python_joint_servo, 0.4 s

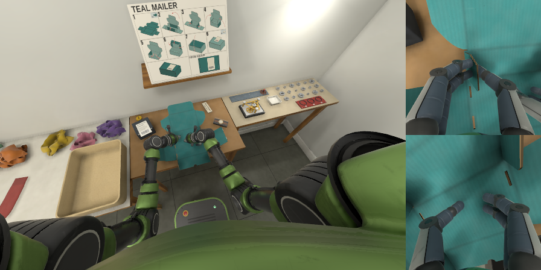R joints -18 2 95 32 -62 112, 541 -30 25, 28 0 -96, -26 -96 -7, 33, tips 0 -26 145, 12 25 146, -12 24 146. L joints -7 0 98 44 -66 70, 591 92 65, 63 -6 -78, -10 -99 -1, 0, tips 0 9 146, 12 -9 146, -12 -7 147. Torso joints 661. Base. Camera 98 -12 852, 51 -10 -86, -19 -98 0
right.servo_j([-0.314, 0.042, 1.649, 0.557, -1.081, 1.947])
right.gripper.move(0.033)
right.move_thumb(0.000, -0.026, 0.145)
right.move_index(0.012, 0.025, 0.146)
right.move_middle(-0.012, 0.024, 0.146)
left.servo_j([-0.120, -0.005, 1.719, 0.760, -1.156, 1.214])
left.gripper.move(0.000)
left.move_thumb(0.000, 0.009, 0.146)
left.move_index(0.012, -0.009, 0.146)
left.move_middle(-0.012, -0.007, 0.147)
torso.move(0.661)
base.move(0.000, 0.000, 0.000)

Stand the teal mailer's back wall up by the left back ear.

right.servo_j([-0.309, 0.041, 1.628, 0.575, -1.059, 1.921])
right.gripper.move(0.036)
right.move_thumb(0.000, -0.026, 0.146)
right.move_index(0.012, 0.024, 0.146)
right.move_middle(-0.012, 0.030, 0.149)
left.servo_j([-0.117, -0.136, 1.714, 0.898, -0.963, 0.954])
left.move_thumb(0.000, -0.004, 0.139)
left.move_index(0.012, 0.001, 0.142)
left.move_middle(-0.012, 0.004, 0.142)
torso.move(0.660)
